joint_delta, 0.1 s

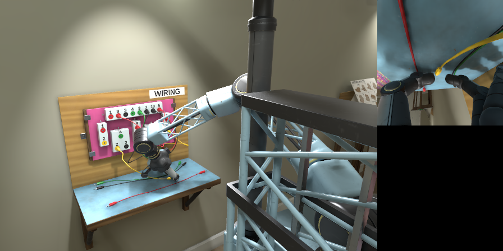R joints -77 62 55 87 -87 81 54, -72 788 760, 50 28 -82, -27 95 16, 21, tips 0 -23 158, 30 125 157, 0 21 160, -30 125 157. Torso joints 334. Base. Camera -457 -247 1342, 41 87 -29, 90 -43 -1

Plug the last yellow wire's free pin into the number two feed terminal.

R497506494500495493501500t500500500i500501499m500501500r500501500 B500500500
